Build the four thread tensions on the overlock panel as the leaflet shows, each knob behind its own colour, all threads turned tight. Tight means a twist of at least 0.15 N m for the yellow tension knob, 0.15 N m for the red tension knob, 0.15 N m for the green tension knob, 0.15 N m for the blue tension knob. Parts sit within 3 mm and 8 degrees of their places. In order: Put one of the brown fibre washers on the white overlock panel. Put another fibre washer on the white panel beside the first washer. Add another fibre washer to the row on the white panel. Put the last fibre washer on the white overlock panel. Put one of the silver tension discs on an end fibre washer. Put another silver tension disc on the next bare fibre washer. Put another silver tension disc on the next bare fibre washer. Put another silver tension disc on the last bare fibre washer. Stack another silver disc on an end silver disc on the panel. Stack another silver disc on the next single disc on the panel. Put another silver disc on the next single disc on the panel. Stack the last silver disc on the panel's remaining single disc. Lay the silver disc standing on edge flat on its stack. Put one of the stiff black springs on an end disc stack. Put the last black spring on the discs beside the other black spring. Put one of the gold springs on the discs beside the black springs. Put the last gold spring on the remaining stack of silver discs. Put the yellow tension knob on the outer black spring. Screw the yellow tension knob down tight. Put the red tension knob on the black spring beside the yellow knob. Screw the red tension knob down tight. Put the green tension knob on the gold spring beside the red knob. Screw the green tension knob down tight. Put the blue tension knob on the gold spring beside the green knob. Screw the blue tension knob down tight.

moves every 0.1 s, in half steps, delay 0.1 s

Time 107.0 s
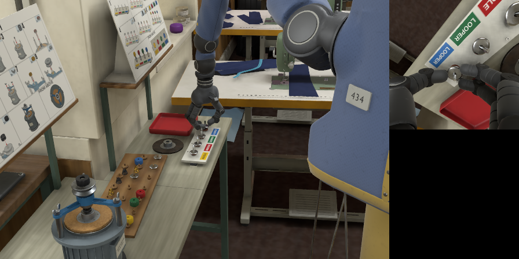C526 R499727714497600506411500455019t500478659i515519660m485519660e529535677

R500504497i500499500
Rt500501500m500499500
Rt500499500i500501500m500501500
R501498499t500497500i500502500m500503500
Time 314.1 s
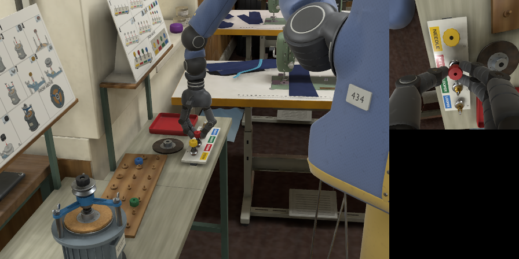C526 R492716681500600500407500538019t500478677i515519678m485520678e558540686

R501498501501438499500t500497500i500503500m500504500
R501496501501412499500t500495500i500506500m500506500
R499498499500404500500i500506499e459484487
R499498499500402500500i500505499
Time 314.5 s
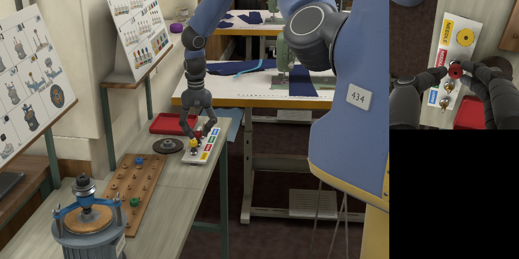C526 R493716682500600500400500494027t500474677i515524679m485524678e553536684

R499496499500402500500i500502500
R499496499500400500500e458488485
R499496499500400500500i500499500
R499496499500402500500
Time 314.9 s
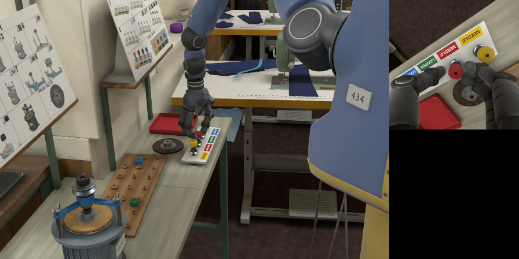C526 R492716682500600500432500426033t500472677i515528678m485527678e545531680

R499498499500402500500i500499500
R499498499500402500500e456494484
R500498497500402500500
R500496497500400500500
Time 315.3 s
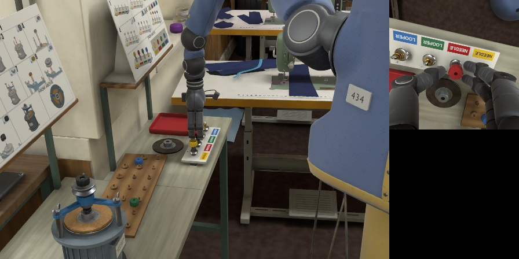C526 R492716682500600500501500400033t500472677i515527678m485527678e536527676

R499496496500402500500e458496482
R499496496500402500500
R500498497500402500500
R500498497500402500500
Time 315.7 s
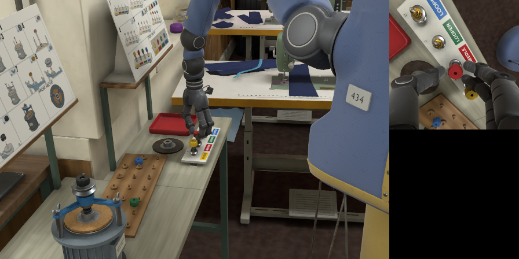C526 R491716682500600500577500436033t500472677i515527678m485527678e525524669

R500498494500402500500e463500485
R501496496500402500500
R503496497500400500500
R503498497500402500500
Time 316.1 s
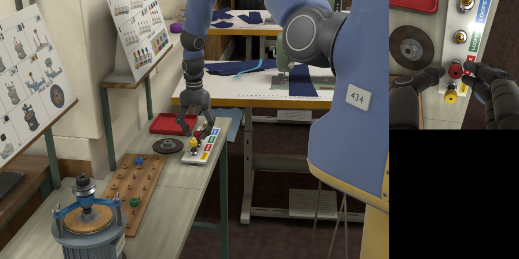C526 R491716681500600500600500507033t500472677i515527678m485527678e517522665

R501498499500402500500e463506485
R501498499500402500500
R503496497499400499500
R503496497499402499500
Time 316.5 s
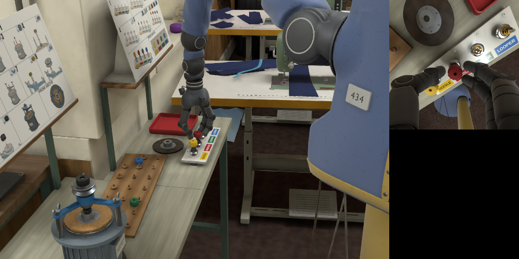C526 R492716681500600500574500567033t500472677i515527678m485527678e511521661

R503498500500404500500e466512485
R503498500500436500500
R501496499499476501500
R501496499
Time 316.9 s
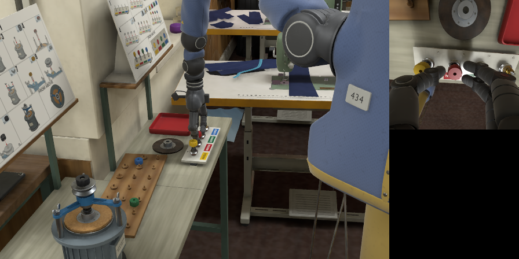C526 R492716681500600500517500599033t500472677i515527678m485527678e504521657

Rt500503500i500498500m500498500
Rt500506500i500495500m500496500
hold
Rt500506500i500495500m500496500
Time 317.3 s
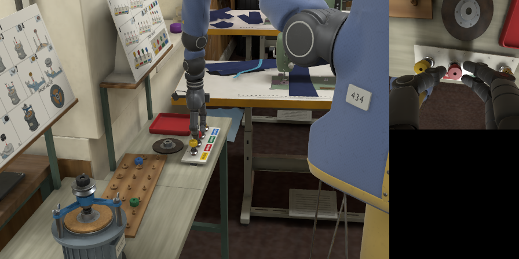C526 R492716681500600500516500599029t500474677i515525678m485525678e504521657

Rt500501500i500495500m500496500
Ri500495500m500496500
Ri500495500m500501500
Rt500510497i500496499m500496499
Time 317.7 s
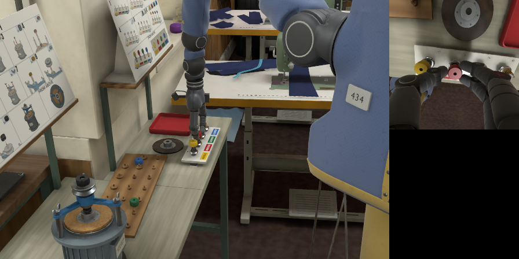C526 R492716681500600500517500599022t500476677i515519679m485522678e505521657

Rt500519493i500490496m500489496
Rt500522491i500487494m500486495
R503498500500502500500t500519492
R501496501500534500500t500521491i500486494m500486495
R500496500500574500500t500523490i500484494m500484494
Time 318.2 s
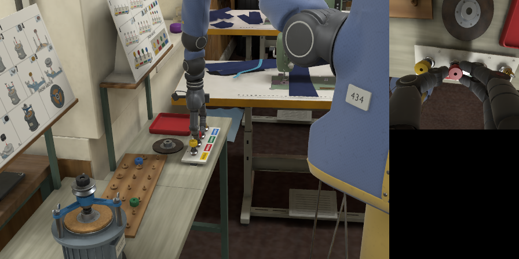C526 R492716681500600500517500599018t500479676i515519678m485520677e504521657

R500496500501592501500t500524489i500483493m500483494
R501496501501596501500e532510527
R501496501500598500500
R501496501500598500500
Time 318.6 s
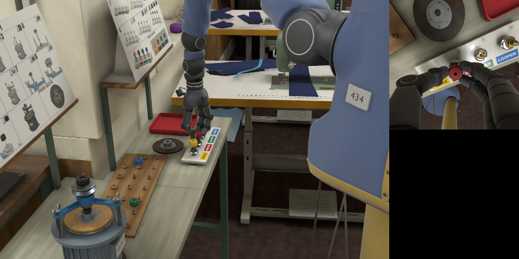C526 R491716681500600500579501561018t500479676i515519678m485520677e513521663

R500496500500598500500e531514526
R501496499500596500500
R503496500501596501500
R501496499503596500500e532518524
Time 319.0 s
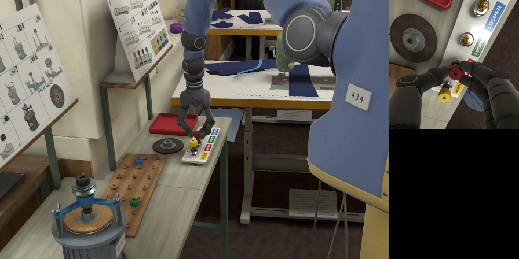C526 R491716681500600499600500500018t500480676i515519678m485520677e519522666

R501496499500598500500
R501496499500596500500
R501496499500596500500
R501496499501598501500
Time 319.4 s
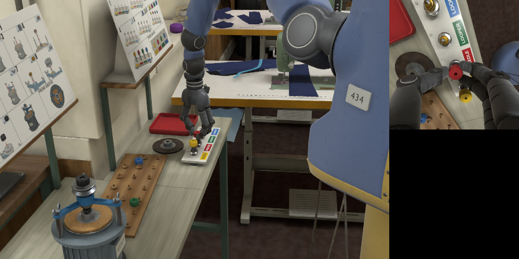C526 R492716682500600500574500432018t500480676i515519678m485520677e527524671

R501496499501598501500e534522526
R501496499500596500500
R501496499500596500500
R501496499500596500500e532526522
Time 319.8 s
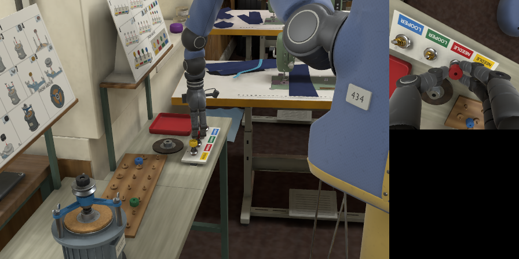C526 R492716682500600500498500400018t500480676i515519678m485520677e537528676

R500496497500596500500
R501496499501598501500
R500496497503598500500
R500496497501598499500e529532522
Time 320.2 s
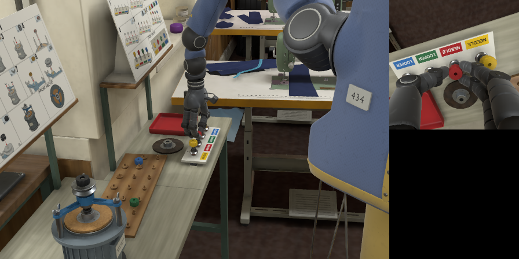C526 R492716682499600500438499422017t500480676i515519678m485520677e544531680

R499496499500596500500
R500496500500596500500
R500496500500598500500
R499496499503598500500
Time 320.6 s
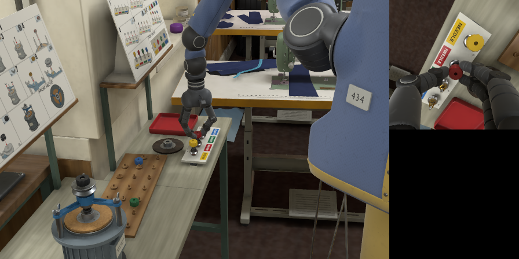C526 R493716681500600499400500494017t500480676i515519678m485520677e554537684

R500496500503578500500e521530516
R500496500500540500500
hold
hold
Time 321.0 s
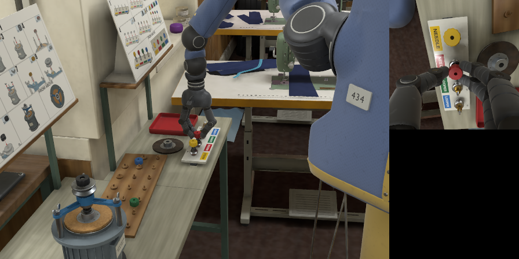C526 R493716681500600500408500539017t500480676i515519678m485520677e559541686

Rt500519492i500486494m500487495
R501496501501494499500t500507497i500494498m500495498
R500496503501482499500t500499500i500501500m500501500
R500498503500466500500t500498500i500502500m500502500
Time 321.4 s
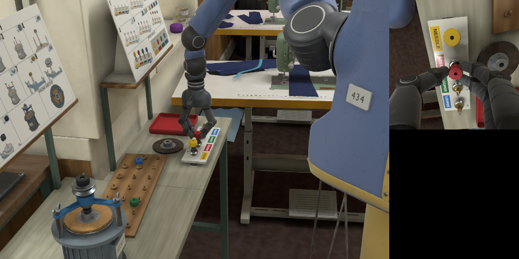C526 R492716681500600500407500536019t500479676i515520678m485521677e558540686

R501498501500438500500t500498500i500503500m500503500
R501496501500412500500t500497500i500504500m500504500
R500496500500402500500t500495500i500505500m500504500
R497496500500400500500i500504500e458486485
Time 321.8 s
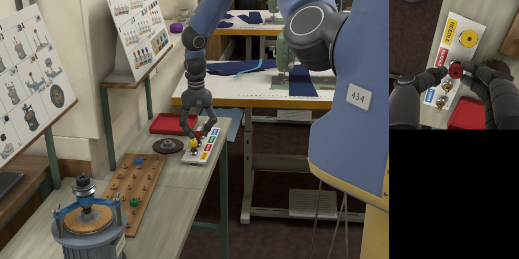C526 R493716682500600500401500485027t500475677i515524678m485524678e553536684

R499498499500400500500m500502501
R499498499500402500500i500501500
R499496499500402500500
R499496499500400500500e456490484
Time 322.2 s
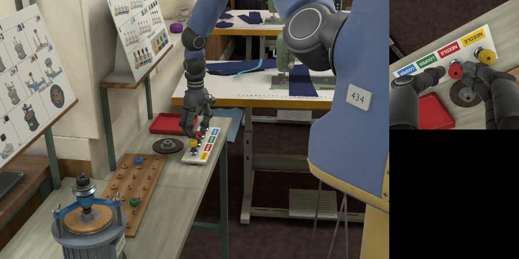C526 R492716682500600500439500421033t500472677i515527678m485527678e545531680

R499498499500402500500
R499498499500402500500
R499496496500402500500e456494484
R499496496500402500500
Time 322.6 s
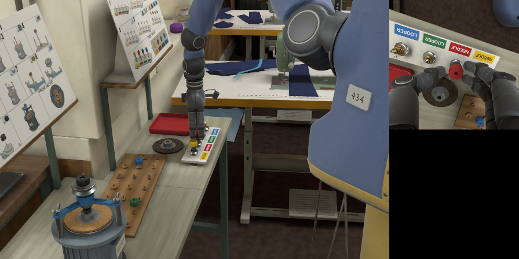C526 R492716682500600500520500402033t500472677i515527678m485527678e534527675

R500496497500402500500
R500498497500402500500
R499498496500400500500e462500484
R500498494500400500500
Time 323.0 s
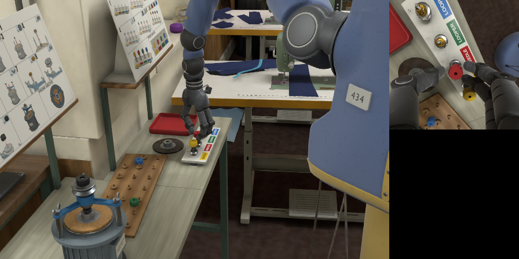C526 R491716682501600500577500436033t500472677i515527678m485527678e527524671

R501496496500402500500
R501496496499402501500
R503498497499402501500
R503498497500400500500e462504484
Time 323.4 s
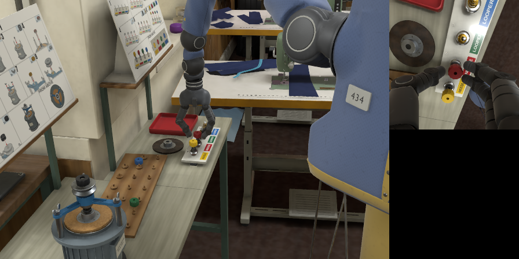C526 R491716681500600500600500507033t500472677i515527678m485527678e519522666

R501496499500402500500
R501496499500402500500
R503498497500402500500
R503498497500402500500e466510485
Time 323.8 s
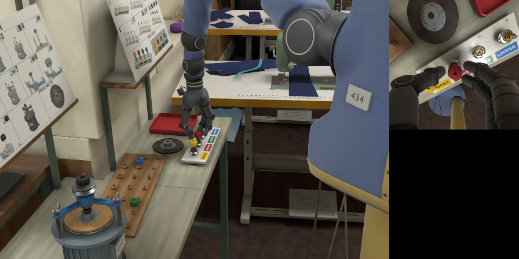C526 R492716681500600500567500574033t500472677i515527678m485527678e511521661

R501498499500404500500
R503496500500436500500
R501496499500476500500
hold
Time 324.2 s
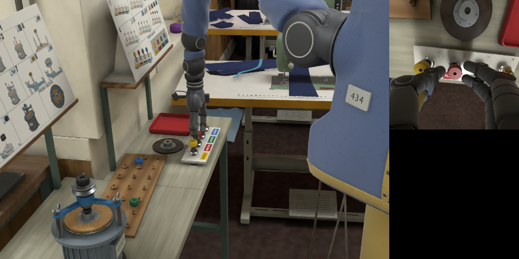C526 R492716681500600500517500599033t500472677i515527678m485527678e504521657

Rt500503500i500498500m500497500
R503498500t500505500i500495500m500494500
Rt500505500
Rt500505500i500495500m500494500
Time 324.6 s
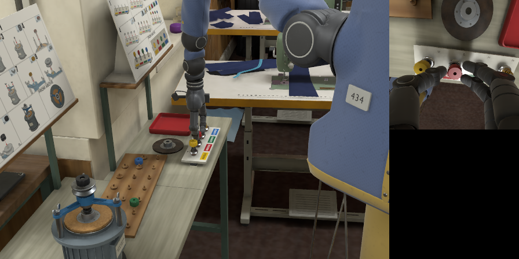C526 R492716681500600500517500599026t500475677i515525678m485523679e504521657

Rt500501500i500495500m500494500
Ri500495500m500494500
Ri500495500m500499499
Rt500509497i500496498m500493497
Rt500518493i500490495m500487494
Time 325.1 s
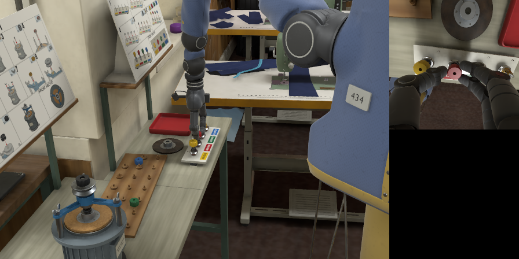C526 R492716681500600500517500599021t500476677i515519678m485519679e504521657

Rt500522491i500487494m500484493
R501496499500502500500t500518493i500489496m500486495
R501496499500534500500
R500496500500572500500
R500496500500592503500t500518493i500488496m500485495e532510527
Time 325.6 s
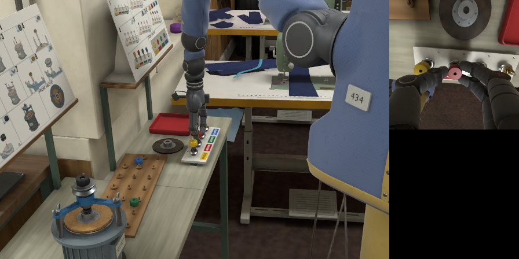C526 R492716681500600500535500594018t500478676i515519677m485519678e506521658

R500496500501598501500t500520492i500486495m500483494
R500496500500598500500t500523490i500483494m500480492
R500496500500596500500e532512527
R500496500501598501500
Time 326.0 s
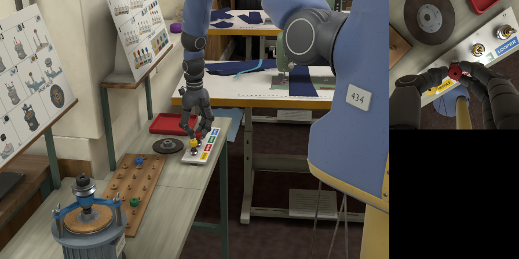C526 R492716681500600500589500546018t500479676i515519677m485519678e515522664

R500496500501598501500
R500496500500596500500
R500496500500596500500e534516526
R500496500501598501500
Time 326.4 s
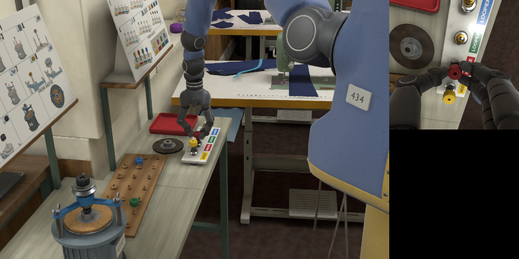C526 R492716681500600500596500473017t500479676i515519678m485519678e523523669

R500496500501596501500
R500496500501596501500
R500496500501598501500
R500496500500598500500e536522526
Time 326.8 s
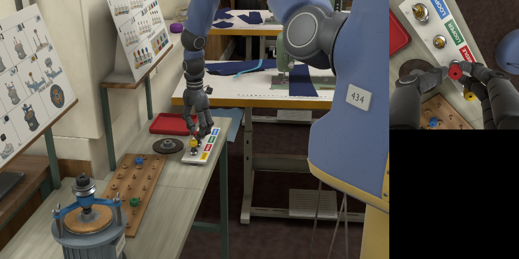C526 R492716682500600500552500415017t500479676i515519678m485519678e531525673

R500496500500598500500
R501496499501598501500
R501496499501596501500
R501496499503596500500e531526523
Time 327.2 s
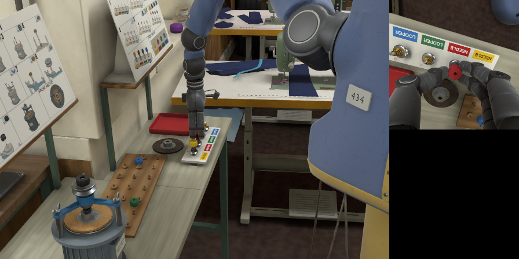C526 R492716682500600499489499401017t500479676i515519678m485519678e538528676

R500496500501598499500
R500496500500598500500
R501496499501598501500
R501496499503598500500e531530520
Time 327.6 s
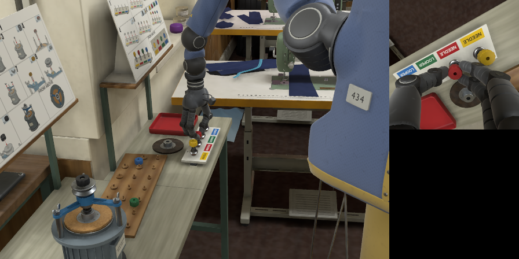C526 R492716682500600499424499435017t500479676i515519678m485519678e546532681

R501496499501596499500
R501496499500596500500
R501496499500598500500
R501496499501578499500
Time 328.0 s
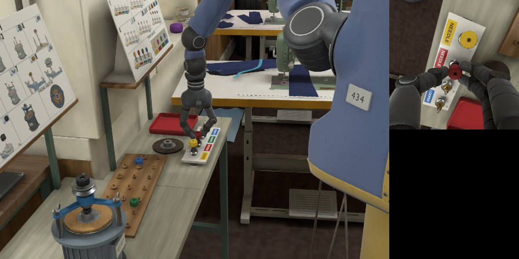C526 R492716681499600500401499513017t500479676i515519678m485519678e556539685

R503496500501538499500
hold
hold
R501496501t500518492i500486494m500484494
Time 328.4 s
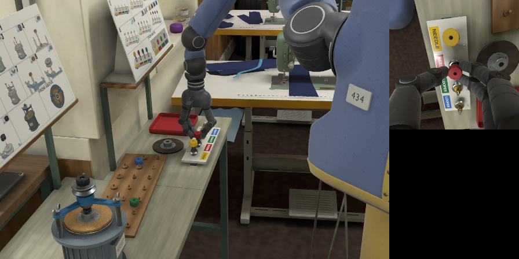C526 R492716681500600500408500539017t500479676i515519678m485519678e558540686

R501496501500496500500t500507497i500495498m500494498
R501496501500484500500t500499500i500501500m500501500e490506501
R503496500501466499500t500498500i500502500m500502500
R501498501501438499500t500498500i500503500m500503500
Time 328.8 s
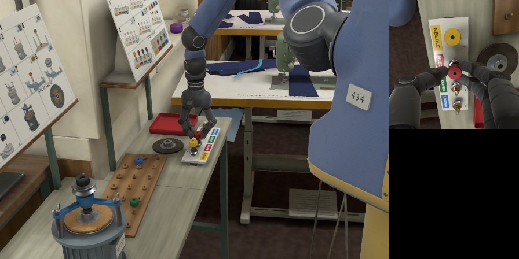C526 R492716681500600500404500527022t500476676i515521678m485520678e557539686

R501498501500412500500t500497500i500503500m500504500
R500496500500402500500t500495500i500505500m500507500e458486485
R499496499500400500500t500497500i500505500
R499496499500400500500i500503500
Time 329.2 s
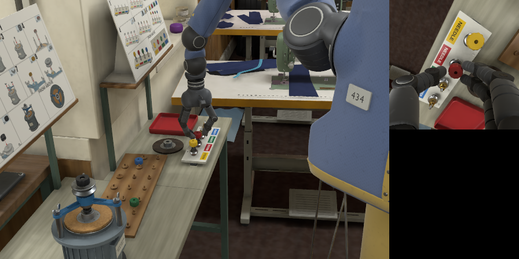C526 R492716682500600500406500466030t500472676i515525678m485525678e551535683

R499498499501402499500i500501500m500501500e455488485
R500498497500402500500
R499496499500402500500
R499496499500402500500
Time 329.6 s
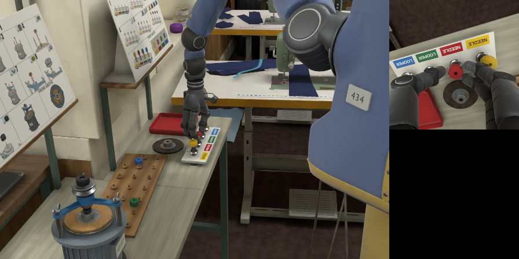C526 R492716682500600500455500411033t500472676i515527678m485527678e543531679

R499498496500400500500
R499498496500400500500e456496484
R499496496500402500500
R500496497500402500500
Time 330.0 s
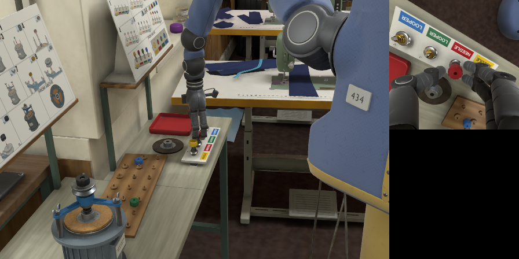C526 R492716682500600500539500408033t500472676i515527678m485527678e531526673

R500498497500402500500
R500498497500402500500e461500485
R500498497500402500500
R501496496500402500500
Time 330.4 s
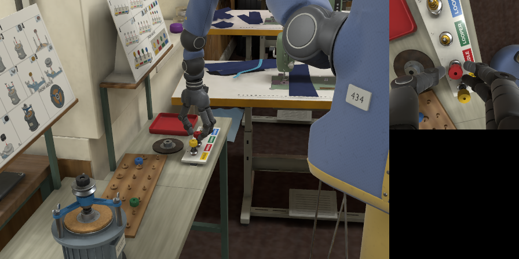C526 R491716681500600500592500460033t500472676i515527678m485527678e523523669

R501496496500402500500
R500496497500400500500e462504484
R500498497500402500500
R503498497500402500500
